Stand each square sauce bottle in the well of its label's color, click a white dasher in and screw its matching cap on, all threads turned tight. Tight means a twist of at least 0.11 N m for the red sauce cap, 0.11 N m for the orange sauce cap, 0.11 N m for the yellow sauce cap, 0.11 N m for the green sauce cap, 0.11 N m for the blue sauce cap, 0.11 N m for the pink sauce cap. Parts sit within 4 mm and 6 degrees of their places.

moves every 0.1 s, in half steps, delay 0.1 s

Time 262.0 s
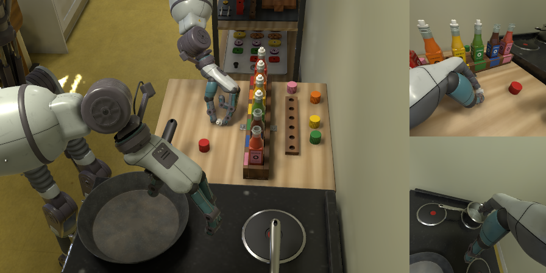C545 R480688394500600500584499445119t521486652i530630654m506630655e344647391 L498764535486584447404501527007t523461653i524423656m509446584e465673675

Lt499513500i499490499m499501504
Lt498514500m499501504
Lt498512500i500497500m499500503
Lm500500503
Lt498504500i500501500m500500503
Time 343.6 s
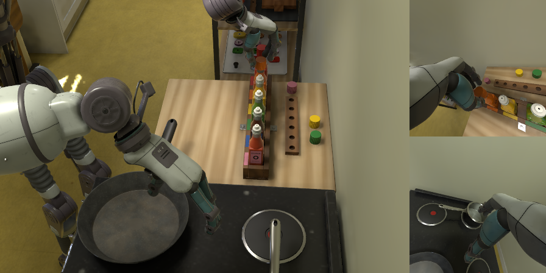C545 R480688394500600500584499445119t521486652i530630654m506630655e344646392 L530720554501600500418501443037t522471653i534413655m509413654e486646649

L500514500t500494500i500507500m500505500
L499508502t500495500i500507500m500505500
Lt500495500i500502499m500505500
Lt499500500m500505500
Lt500498499i500504499m501500500
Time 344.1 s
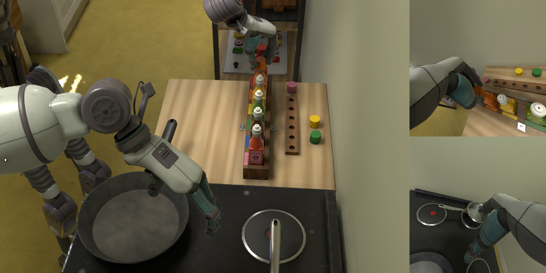C545 R480688394500600500584499445119t521486652i530630654m506630655e344646391 L530723553501600500418501443026t522466654i534420655m509419655e486646649

L500502500500506500500t500492498i499507499m500502499
L500502500500530500500t501487497i499509499m500504498e486494527
L500504500500560500500t501486497i499508498m499505498
L499504502498586501500t501485496i499509497m500506497
L497504503498602501500t501483495i498510497m500507497e443504599
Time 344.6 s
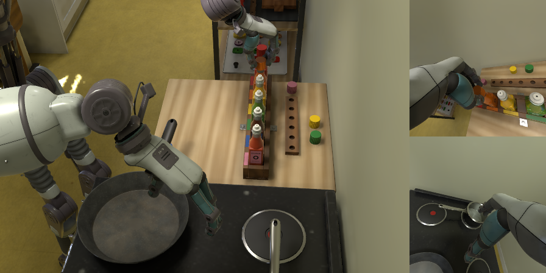C545 R480688394500600500584499445119t521486652i530630654m506630655e344646392 L530723553501600500407501462023t522464653i534421655m509420654e483646654

L498504506498602499500
L499504504496594499500
L501504502496586501500
L501504502498576501500e469498537
L501504502498568501500
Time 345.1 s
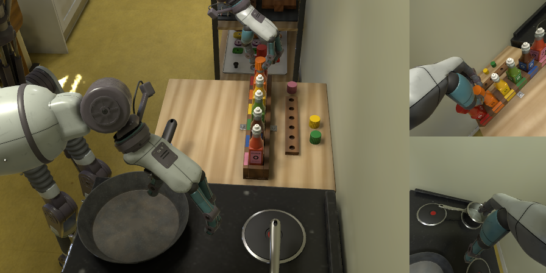C545 R480688394501600500584499445119t521486652i530630654m506630655e344647391 L530723554501600500411500546023t521464653i534421655m509420654e470647674

L502506501498564501500
L503506503498562501500
L501504502498562501500
L502504501498560501500
L502504501499560502500
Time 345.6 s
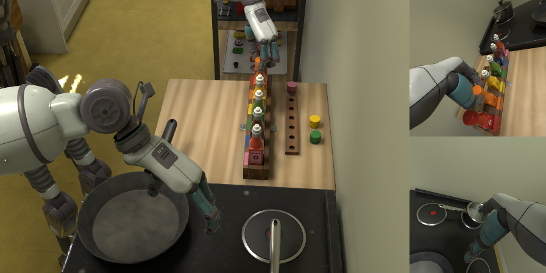C545 R480688394500600500584499445119t521486652i530630654m506630655e344647391 L530723554501600500452500588023t521464653i534421655m509420654e468647677

L504504501499562502500
L502506501499566502500e525498467
L502506501499568502500
L502504501501572502500
L502506499501586502500
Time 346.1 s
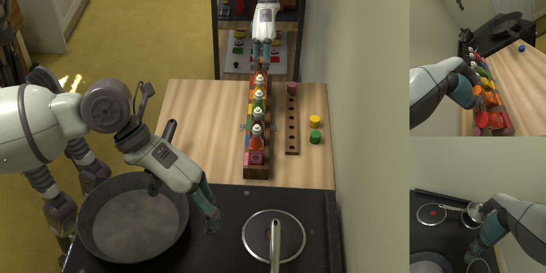C545 R480687394501600500584499445119t521486652i530630654m506630655e344646392 L530723554500600499507501600023t521464653i534421655m509420654e473647670

L502506499502598501500t503484496e554506413
L501506496502608501500
L501506496502614501500e556500389
L501506498501616502500
L501506498504616501500e543496391
